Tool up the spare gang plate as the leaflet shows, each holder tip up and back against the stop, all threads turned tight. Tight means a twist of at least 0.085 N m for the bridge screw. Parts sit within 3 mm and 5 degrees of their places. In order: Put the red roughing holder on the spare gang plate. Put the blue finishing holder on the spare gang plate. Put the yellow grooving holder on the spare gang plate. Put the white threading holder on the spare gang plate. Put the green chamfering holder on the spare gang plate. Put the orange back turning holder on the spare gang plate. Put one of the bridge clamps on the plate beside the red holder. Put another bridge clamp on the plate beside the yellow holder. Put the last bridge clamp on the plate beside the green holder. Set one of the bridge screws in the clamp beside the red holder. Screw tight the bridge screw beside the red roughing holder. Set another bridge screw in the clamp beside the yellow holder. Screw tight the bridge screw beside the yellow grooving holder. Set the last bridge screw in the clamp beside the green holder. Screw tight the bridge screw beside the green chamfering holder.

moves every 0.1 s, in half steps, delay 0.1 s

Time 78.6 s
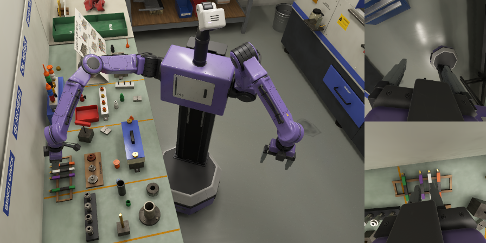C550 R376817441476597494474500597026e415736520 L616781427500600500404500529094e574692492

R500528500
hold
hold
hold
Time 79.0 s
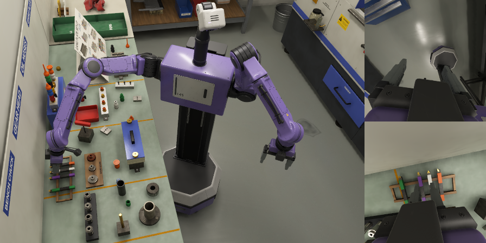C550 R376822441475597494478500598026e415738518 L616781427500600500404500529094e574692492

hold
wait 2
R487516505
R474532511
R464552514
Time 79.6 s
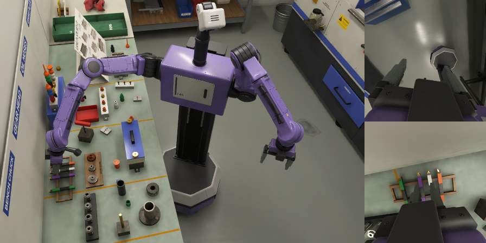C550 R375823441475597494478500598026e415738518 L616781427500600500404500529094e574692492

R461564513
R471564510
R485554506501500502500
R495534503e498524497
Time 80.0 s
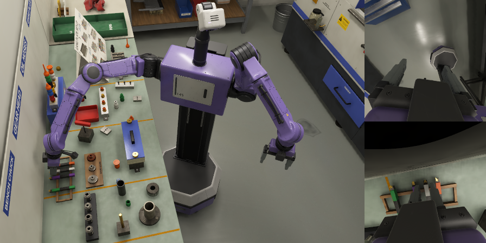C550 R370832443475597494478500598026e415744516 L616781427500600500404500529094e574692492

Re497514499
hold
hold
hold
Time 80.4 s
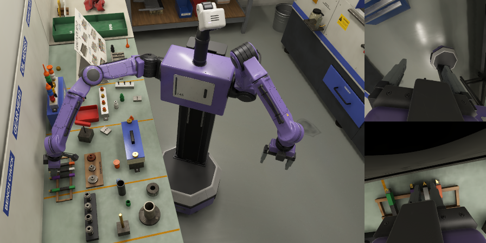C550 R369835443475597495478500598026e415747515 L616781427500600500404500529094e574692491

hold
R500500500500500500474
hold
R500500500
hold
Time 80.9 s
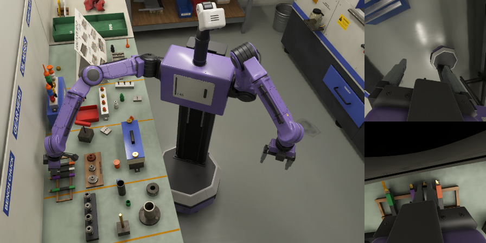C550 R369835443475597495478500598011e414747515 L616781427500600500404500529094e574692491

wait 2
R500468500
R500434500500498500500
R502396499500492500500
R503378501500480500500
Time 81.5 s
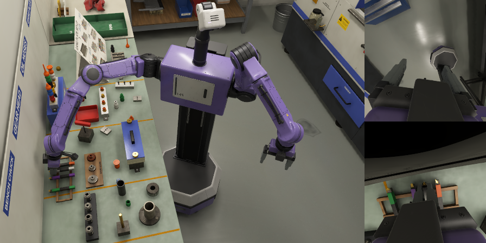C550 R369832443474597495478500598011e414745516 L616781427500600500404500529094e574692491

R511376498499446498500e485458557
R515386498501410497500e477478571
R527400498502384499500
R535410500500372500500
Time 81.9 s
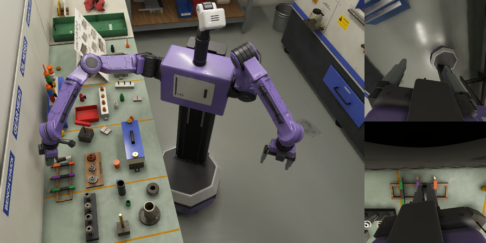C550 R370813443477597489456500590011e412737524 L616781427500600500404500529094e574692491

R549422504500368500500
R561432506500366500500
R575446509500364500500e485518546
R585456515499364498500
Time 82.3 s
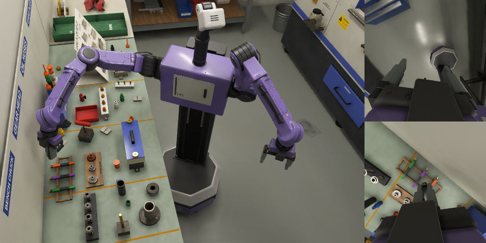C550 R377800443490597477408500539011e409737535 L616781427500600500404500529094e574692491

R596470518499364498500
R604480523499366498500
R605488525500374500500
R597494524500390500500
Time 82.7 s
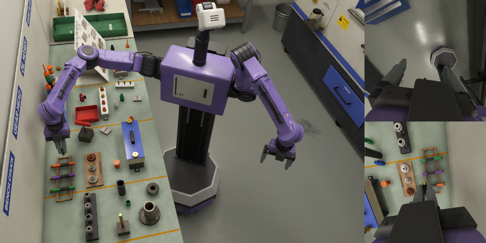C550 R391794445508597475406500466011e407740540 L616781427500600500404500529094e574692491

R570498517502424499500
R540500509502458499500
hold
hold
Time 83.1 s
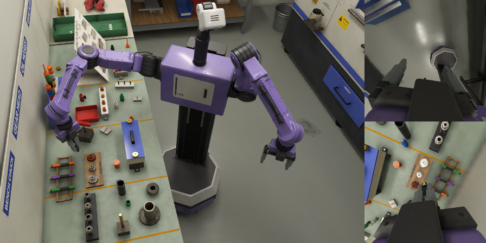C550 R404794448519597482433500426011e407740541 L616781427500600500404500529094e574692491

hold
hold
B497500498
B490500490
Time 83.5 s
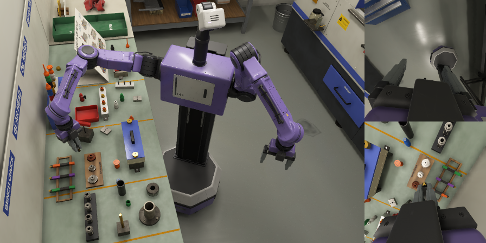C550 R404794449519597483434500425011e407740541 L616781427500600500404500529094e574692491

B480500480
R499496510 B469501472
R498494513 L499494510 B458501466
R502494511 B450501458
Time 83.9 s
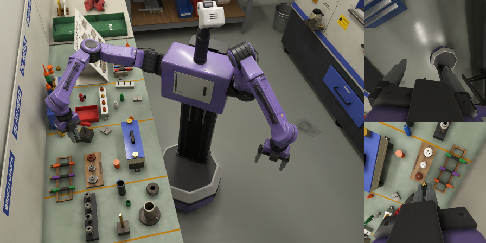C550 R399794465518597482429500430011e409740558 L609782428500600501407500536094e572692496

B443501449
R502496503 L503500501 B437502440
L500500500 B433503434
B432503430
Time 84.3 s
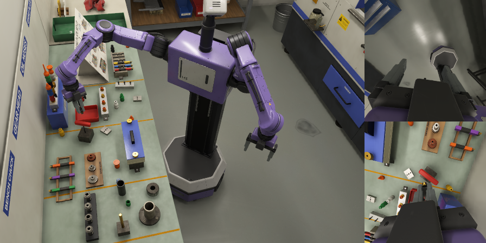C550 R397794511515597479419500442011e421740600 L598781441500600500414500550094e573692514

B432503430
B433503431
B436503433
B441503438
